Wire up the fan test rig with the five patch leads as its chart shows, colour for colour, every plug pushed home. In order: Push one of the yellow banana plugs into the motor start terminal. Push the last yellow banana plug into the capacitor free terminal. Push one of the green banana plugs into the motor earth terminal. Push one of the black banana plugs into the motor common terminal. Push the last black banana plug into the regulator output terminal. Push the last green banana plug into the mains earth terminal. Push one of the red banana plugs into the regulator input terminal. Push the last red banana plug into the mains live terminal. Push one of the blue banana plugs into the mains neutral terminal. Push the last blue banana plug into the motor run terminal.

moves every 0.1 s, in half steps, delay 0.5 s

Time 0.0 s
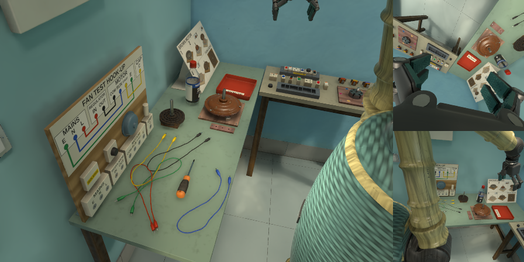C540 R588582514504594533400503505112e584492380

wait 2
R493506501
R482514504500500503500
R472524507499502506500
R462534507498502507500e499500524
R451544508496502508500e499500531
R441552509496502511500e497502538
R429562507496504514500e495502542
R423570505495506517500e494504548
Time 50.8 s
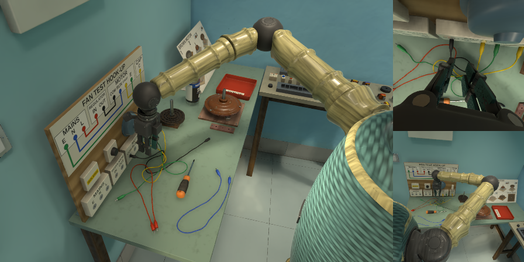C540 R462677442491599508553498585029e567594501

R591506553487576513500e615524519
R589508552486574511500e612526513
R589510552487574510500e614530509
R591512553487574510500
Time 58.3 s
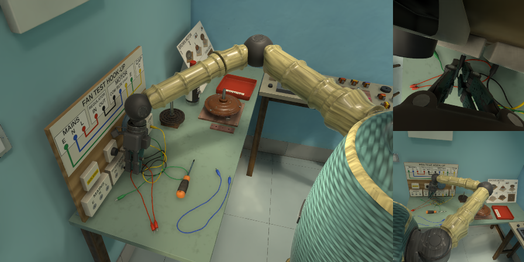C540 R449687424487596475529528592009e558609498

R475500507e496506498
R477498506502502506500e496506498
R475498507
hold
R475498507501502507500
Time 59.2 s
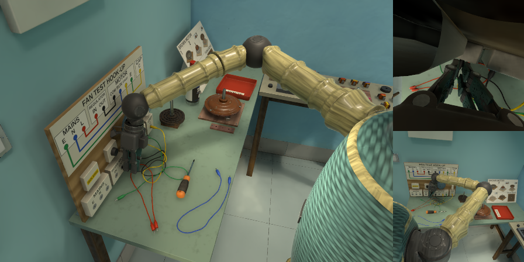C540 R447686425488596476529527592009e557610497

R496498501500500503500
R499498498
R500498497
R500498497500500500500
hold
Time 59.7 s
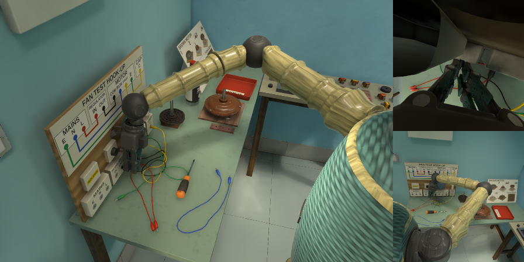C540 R447686425488596475529527592009e557610497

hold
R500498497500500500511
hold
hold
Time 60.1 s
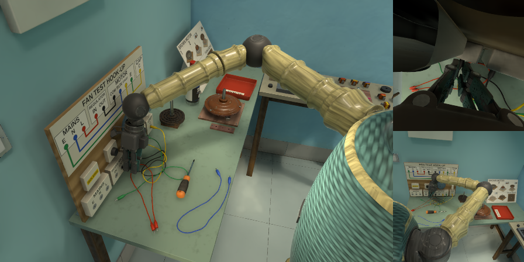C540 R447687425487596475529527592009e557609498

hold
R504492502
R510478503
R512466496502494503500e512484506
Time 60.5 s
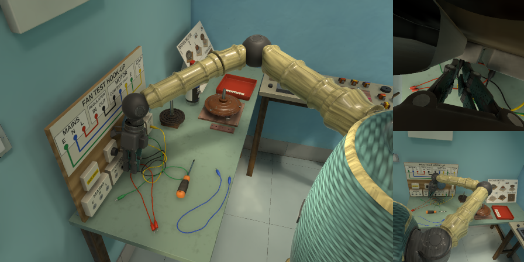C540 R447686425487596475529527592017e557609497

R510460484506486508500e507482502
R505466471511480511508e498482497
R496480460517474515500
R490494452518470516500
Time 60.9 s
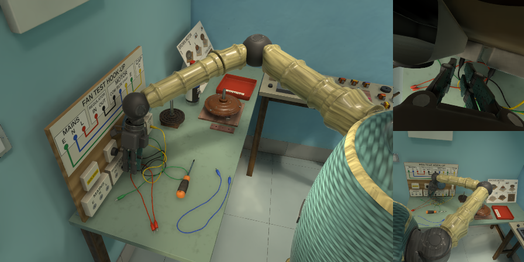C540 R448685425487596475529527592020e558608498

R489498450517470515500
R487498452518472514500e467486478
R488500453518472514500e466488476
R490502452520472512500e463488473
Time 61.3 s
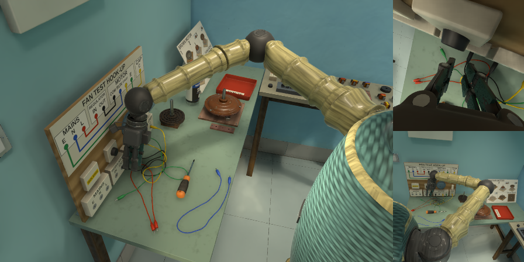C540 R449678421483596480517523596029e559604498

R490502452521472514500
R490506452520472512500
R488506453521472511500
R489504457520474509500e465484469
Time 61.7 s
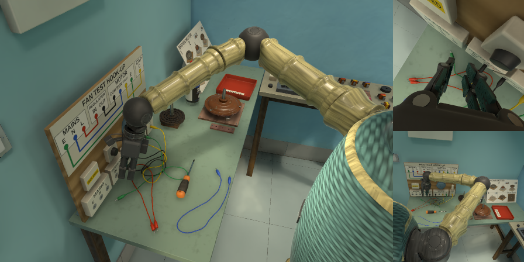C540 R447677410476596489493510599028e552600494

R493504465516480508500e473490475
R495502478509488505500e482496484
R498500491
hold
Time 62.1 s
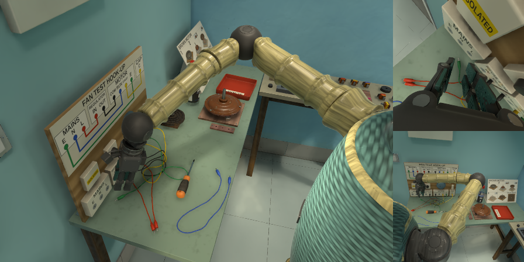C540 R444678400469595497472493596028e544597487

R500500500
hold
hold
R503510508501498492500
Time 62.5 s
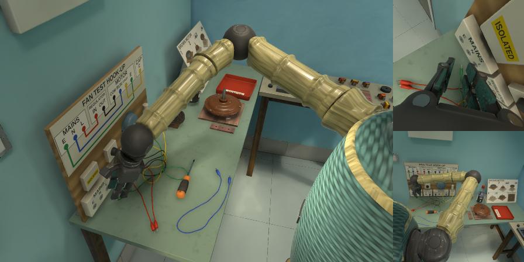C540 R443679394464593503460482590028e538594482

R506524518500494484500
R508538529497492477500
R511546537496490470500e501532507
R511548540495488468500e499536506
R510548535496490472500e497532502
R506544523498494481500e494528499
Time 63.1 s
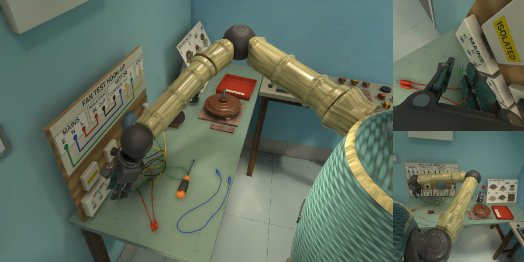C540 R443680394466594503459483590028e538594482

R499536511500496490500e492524496
R498528504
R498516501
R500510500
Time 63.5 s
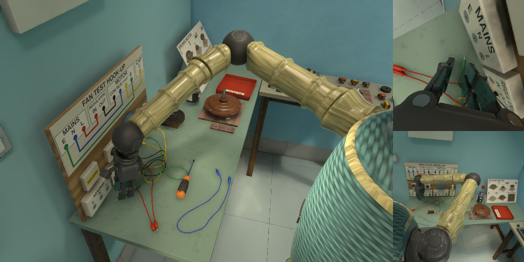C540 R445689402486599498450494586028e538600482

R500510500
hold
hold
hold
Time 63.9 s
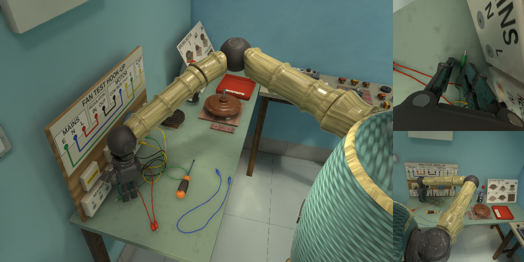C540 R446698405495600497447500585028e536606482

R500510500498500501490
R500510500498500501490
R500510500498500501475
hold
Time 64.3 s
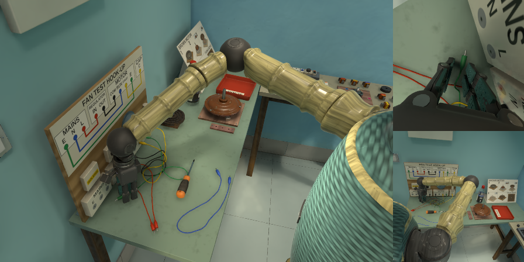C540 R446698405495600497447500585028e536606482

hold
hold
hold
hold
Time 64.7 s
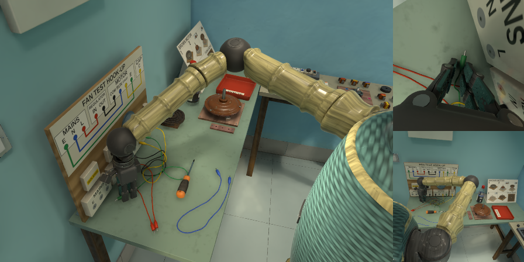C540 R445698406495600497447500585018e536606482

hold
hold
R506494498
R512478496498502501500
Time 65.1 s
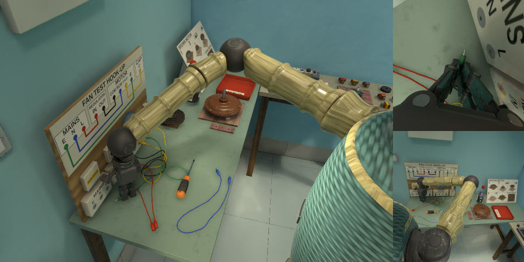C540 R445699406495600497447500585009e536606482

R517454489500510503500e516476510
R519440480500516503500e515470509
R520444471500524503500e506468501
R516450465498532504500
R515456460497536505500
R513458462494536505500
R510466461494534505500e497484492
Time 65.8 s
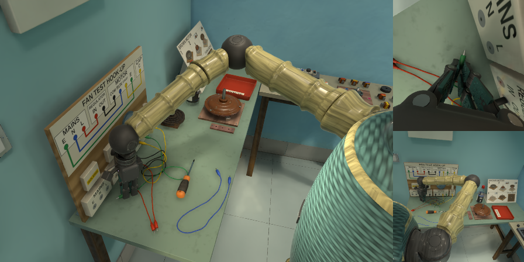C540 R448694405494600497450500586009e538603483

R505474461495534507500e491490489
R497486461495536507500
R495496461494536505500
R486512460494534505500
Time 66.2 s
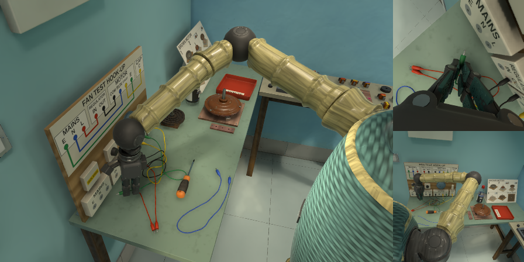C540 R452683397490599497470499595009e539595483

R479524461492532506500e473516478
R476530466492530506500e473524478
R472530474494526505500e474524480
R470526485495518504500e478520482
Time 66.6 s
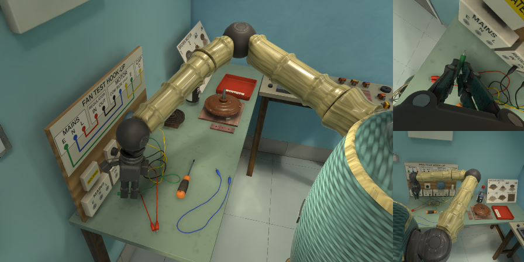C540 R453677389484599497497503600009e537591480

R471526495497510502500e484518487
R474522503e488520491
R478516507e492512493
R487508506e495508497
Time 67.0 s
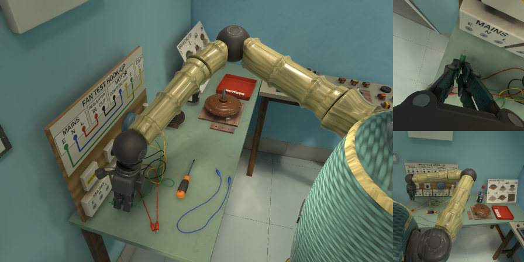C540 R449681381480598496521508597009e531594475

hold
R500500500
hold
hold
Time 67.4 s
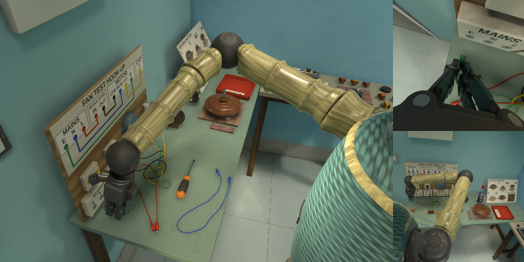C540 R442687379478597496530511595009e528598472

hold
R494498502
R487498506
R484500505
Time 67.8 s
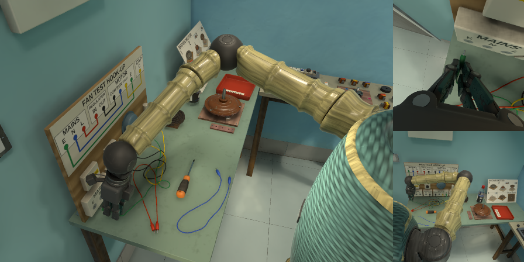C540 R441688380478597496530511595009e527599472

R485500504
R490500503
R491498502501502502500
R491500502
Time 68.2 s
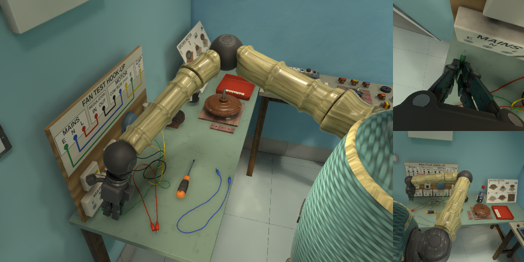C540 R440688380477597496529511595009e527599472

R491500502
hold
hold
hold
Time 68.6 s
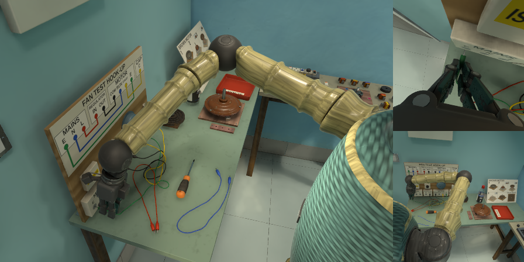C540 R437688381478597496530511595009e526599471

hold
R490498503e501504502
R484498505501500504500e500506500
R482498506e500502500
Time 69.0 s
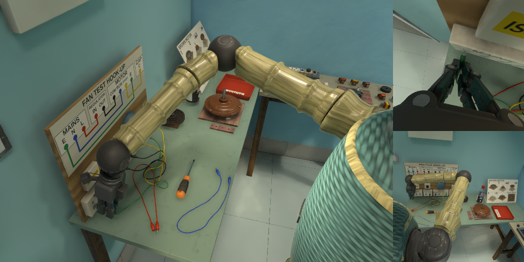C540 R436688381478597496530510595009e525599470

R478498507e499500498
R475498510502500506500e498500497
R470500511e499500498
R470500511e499500498
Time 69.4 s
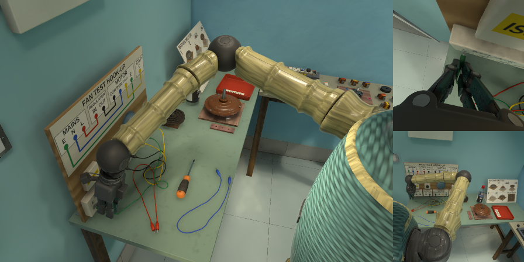C540 R435688382478597496530510595009e525600470

Re500500500
hold
hold
hold
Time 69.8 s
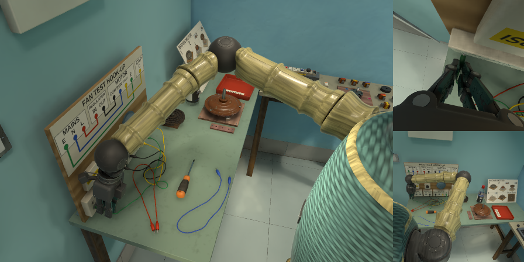C540 R435688382478597496530510595009e525600470

R482500506501500504500
R491500505
R497500502500500503500
R501500502
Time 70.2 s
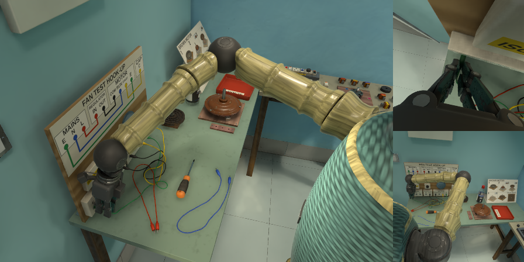C540 R434688382478597497530510595009e525600470

R502500499500500500500
hold
hold
R503500500500500500511
hold
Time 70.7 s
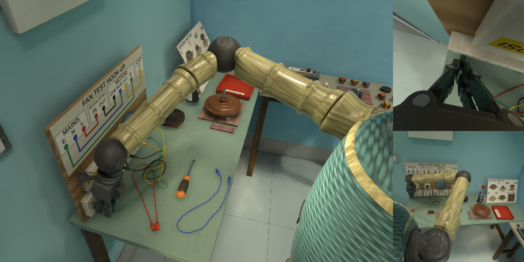C540 R434688382478597496530511595009e525600470

hold
hold
R502498499
R506488498
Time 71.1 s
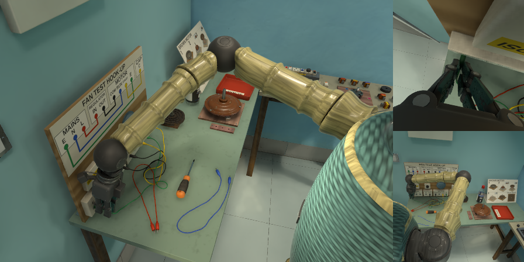C540 R434688382478597496530511595009e525600470

R513474497501498502500e508488507
R526462495504488502500e516478513
R539460492507474502508e520472515
R551470488512452506500e521474517
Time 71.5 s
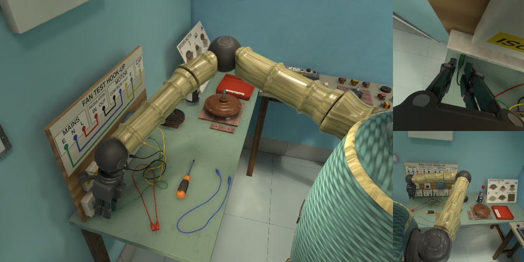C540 R434688382478597496530511595020e525600470

R556482484518434506500e520476515
R559490481521424507500e516472508
R559494481522424505500e515472506
R558496483522424505500e515478509
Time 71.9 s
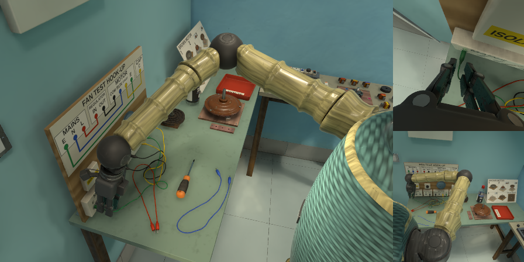C540 R437683382477597497526510596020e527597472

R558498483522424505500e513480507
R558502483522424503500e511478504
R559502481524424501500e508472497
R558502480523424500500e506476498
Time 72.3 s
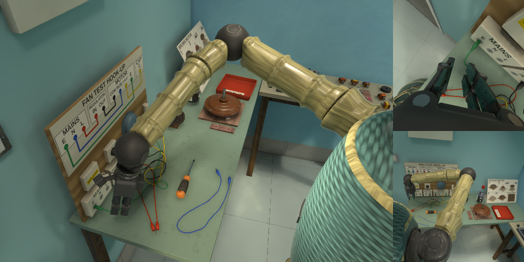C540 R449679378474596497481498598028e532591475

R559504481522424498500e505478496
R558506483522426498500e503476495
R553506483520430500500e501478492
R543504487516444498500e499484493
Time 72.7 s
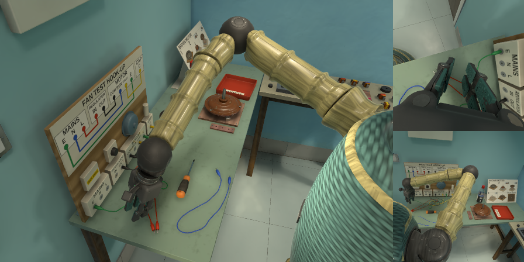C540 R462678375471596498431481570028e535586476

R528502490512462499500e499490496
R513502494504480499500e500496497
hold
R500500500
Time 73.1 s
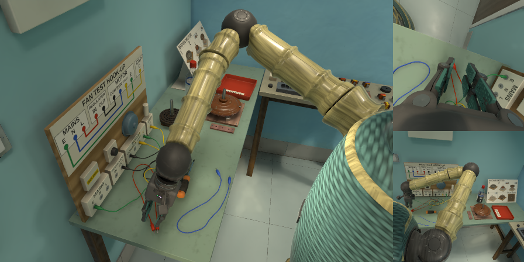C540 R475679371472596498405473517028e536580475

hold
hold
hold
R496506511502500496504
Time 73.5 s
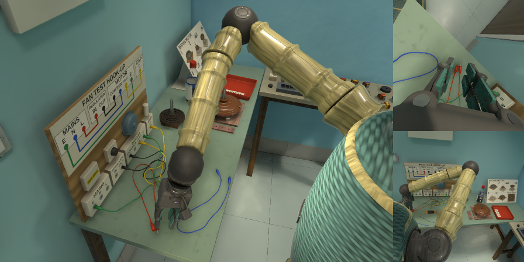C540 R482680369474596498405474485028e536578474

R491512525501498492500
R485520540500496487500
R484526551499494483500e515524522
R480530559501492482500e515530526
R478532563501492479500e512530521
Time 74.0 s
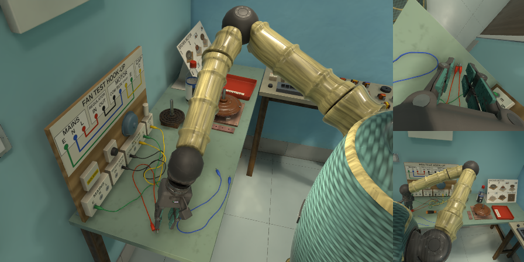C540 R482680369474596497405474485028e536578474

R480532559501494479500e508528517
R482530552500494484500e506528513
R489532534501496489500e499526508
R492532519501498494500
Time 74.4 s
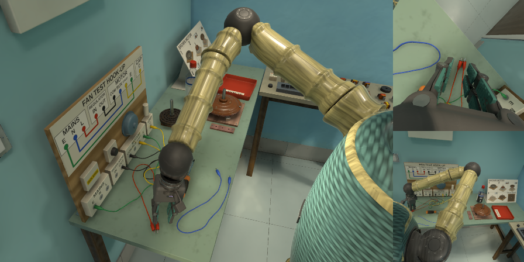C540 R479684377483599497403483482032e538580478

R498528507
R498520501
R502512499
R499510498
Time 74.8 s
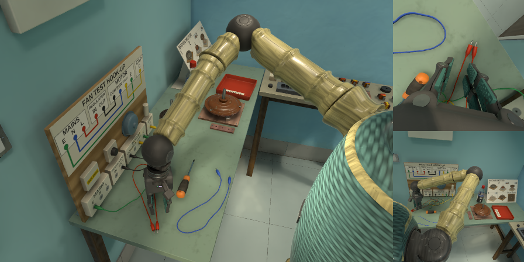C540 R475691389498600497403497477032e541587482

R491506492502506499500
R484502487500510500500
R482500481500512500500
R485500478500510500500e484506487
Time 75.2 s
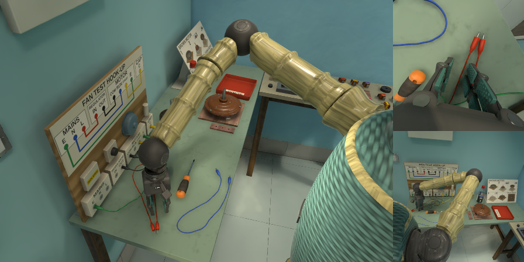C540 R474697392501600497403500476032e539591482

R497500474497506500500e488510491
R510500471e492504493
R516500472497500500500e495502497
R514500476497500500500
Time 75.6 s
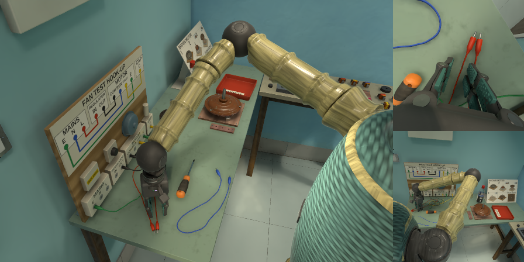C540 R472698391501600497402500480032e537591480

R507504487497500500500
R505508493
R502510496
hold
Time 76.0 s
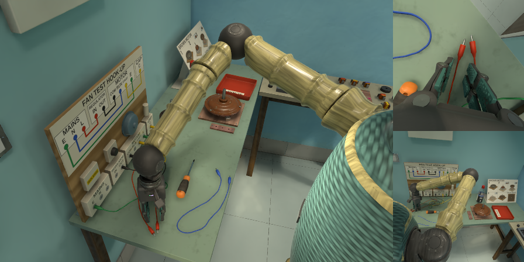C540 R471698385501600496401500485032e534592478

hold
hold
R502510496497500500490
R502510496497500500490
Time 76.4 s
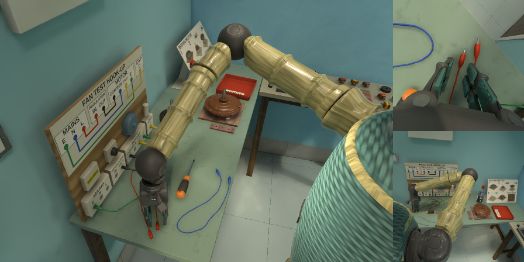C540 R473698383501600495401500485033e533592477

R502510496497500500490
R500510497497500500490
R500508497496500501490
R500508500497500500494
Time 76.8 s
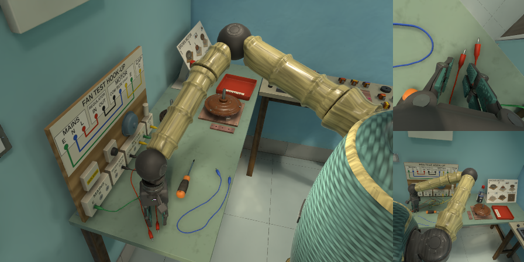C540 R473698382501600496401500485032e533592477

R500508500497500500494
R499508498497500500495
R499508498498500501495
R499508498498500501495
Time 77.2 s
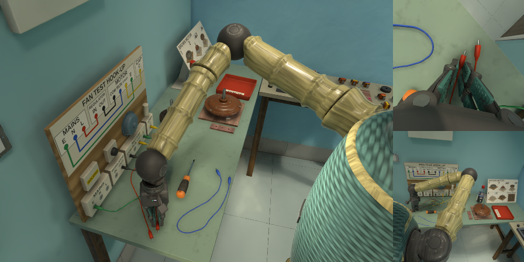C540 R473699382501600495401500485012e533592476

hold
hold
hold
hold
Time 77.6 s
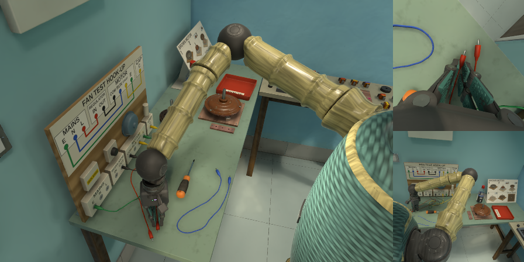C540 R474699382501600495401500485009e533592477

R499492498
R497474500498504501500e509490505
R495452507501520502500e515472506
R490438516502538503500e521458507
R483438526502558506500e525454509
R479448532502572509500e526454507
R477456536500578510500e525458506
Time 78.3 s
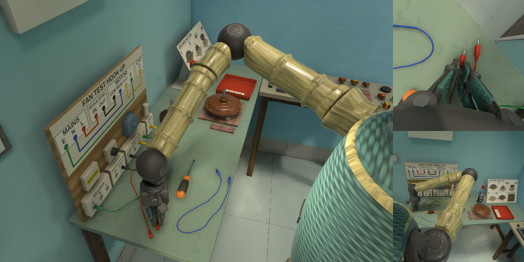C540 R473698382501600494401500485009e534592477

R477460536500578510500e522464505
R476468537499580508500e519468505
R477478539498582507500e514476502
R474490541497582505500e510482500
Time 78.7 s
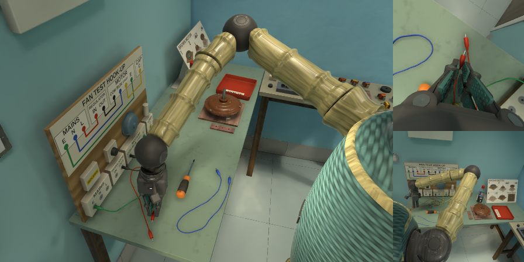C540 R471686385496600496401497513009e538584479

R474502541495582504500e503490498
R475516543496584501500e495500497
R475526543496580498500e489504493
R473532539499572498500e485508491
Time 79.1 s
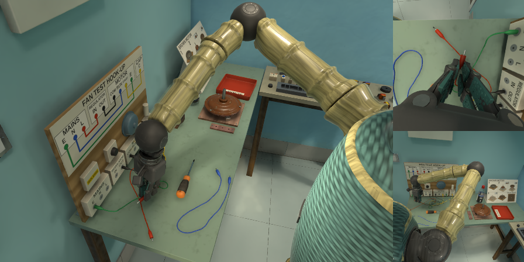C540 R466678393488599500425491566009e543576480

R474530535499562498500e483514491
R474524528500546500500e484514492
R471520521500528500500e484514492
R471516515500512500500e487512493
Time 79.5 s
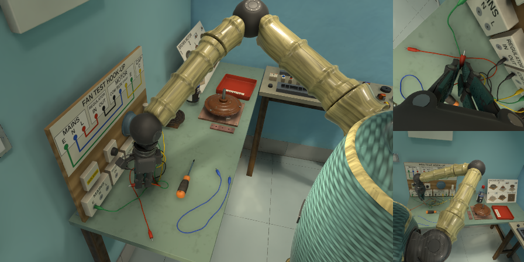C540 R461678402487599505479492597009e544574480

R475512510e487512493
R485506504e492508496
hold
hold
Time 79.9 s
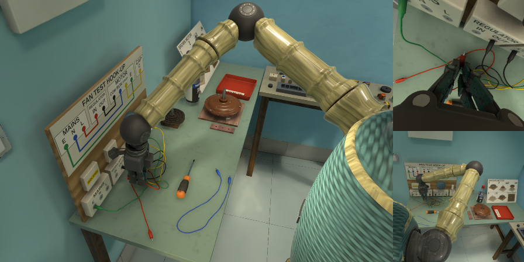C540 R455684410492599509525493597009e541576478

hold
hold
R492500503
R487500506
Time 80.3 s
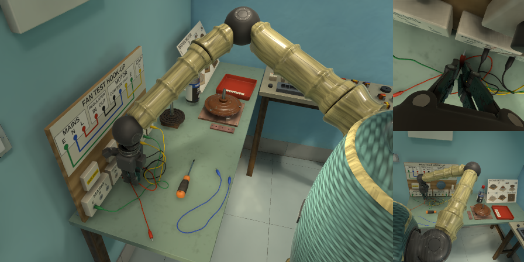C540 R450687412493599509530493595009e538579477

R487500506
R488500504501502502500
R490498503
R491498502
